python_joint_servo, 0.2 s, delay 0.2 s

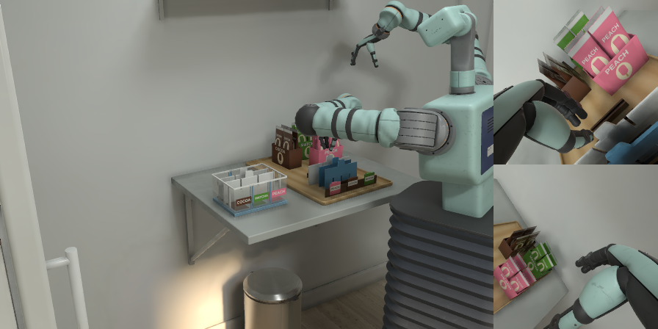R joints 122 85 -80 106 -118 102 -159, 479 -266 415, 0 0 -100, 100 -7 0, 81, tips 13 -10 103, 18 89 104, 3 90 105. L joints 91 26 -76 96 74 -89 103, 506 -78 137, 5 -1 -100, -95 30 -5, 14, tips 13 -26 104, 20 -53 105, 6 -53 106. Torso joints 261. Base. Camera -437 1459 701, 62 -71 -33, -76 -65 -2
right.servo_j([2.137, 1.486, -1.396, 1.852, -2.059, 1.782, -2.782])
right.gripper.move(0.081)
right.move_thumb(0.013, -0.010, 0.103)
right.move_index(0.018, 0.089, 0.104)
right.move_middle(0.003, 0.090, 0.105)
left.servo_j([1.581, 0.462, -1.325, 1.678, 1.294, -1.554, 1.789])
left.gripper.move(0.014)
left.move_thumb(0.013, -0.026, 0.104)
left.move_index(0.020, -0.053, 0.105)
left.move_middle(0.006, -0.053, 0.106)
torso.move(0.261)
base.move(0.000, 0.000, 0.000)

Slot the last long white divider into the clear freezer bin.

left.servo_j([1.564, 0.429, -1.338, 1.660, 1.259, -1.546, 1.808])
left.move_index(0.020, -0.052, 0.105)
